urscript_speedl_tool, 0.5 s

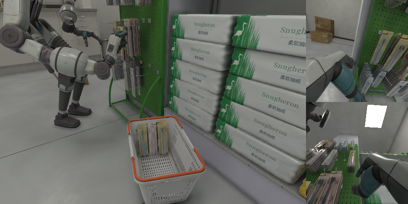R -165 142 1121, 48 -12 87, 15 -96 -22, 16, tips 21 32 153, 23 84 155, 8 55 93. L -515 249 1640, 54 72 -43, -66 5 -75, 119, tips 21 14 152, 30 -130 154, 6 -130 154. Camera 865, 0 45 89, 100 0 0

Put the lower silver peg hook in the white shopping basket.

speedl(in_tool([-0.021, -0.085, -0.010, 0.00, 0.00, 0.00]), a=5) # right
rq_move(220) # right
set_thumb([0.000, 0.000, 0.000]) # right
set_index([0.000, 0.000, 0.000]) # right
set_middle([0.000, 0.000, 0.000]) # right
speedl(in_tool([-0.060, 0.003, 0.064, 0.00, 0.00, 0.00]), a=5) # left
rq_move(0) # left
set_thumb([0.000, 0.000, 0.000]) # left
set_index([0.000, 0.000, 0.000]) # left
set_middle([0.000, 0.000, 0.000]) # left
